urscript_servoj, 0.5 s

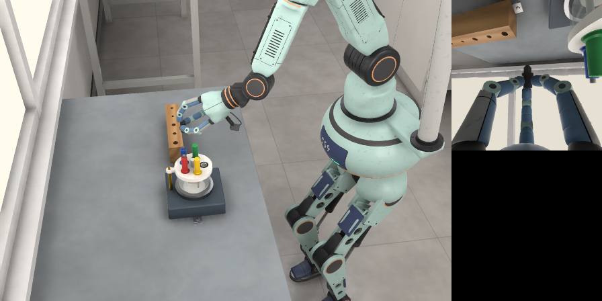R joints -1 17 133 43 -37 -78, 511 -95 190, 71 -40 -58, 68 61 41, 12, tips 0 -13 146, 14 9 146, -12 7 145. Torso joints 273. Base. Camera 866 1035 1109, -30 -69 -66, -92 39 0
servoj([-0.0151, 0.3009, 2.3161, 0.7559, -0.6460, -1.3694])
rq_move(233)
set_thumb([0.000, -0.013, 0.146])
set_index([0.014, 0.009, 0.146])
set_middle([-0.012, 0.007, 0.145])
set_torso([0.273])
set_base([0.000, 0.000, 0.0000])

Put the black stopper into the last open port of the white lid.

servoj([-0.2499, 0.1905, 2.3732, 0.8630, -0.6679, -1.4790])
rq_move(254)
set_thumb([0.000, 0.006, 0.135])
set_index([-0.009, -0.006, 0.130])
set_middle([0.008, -0.005, 0.131])
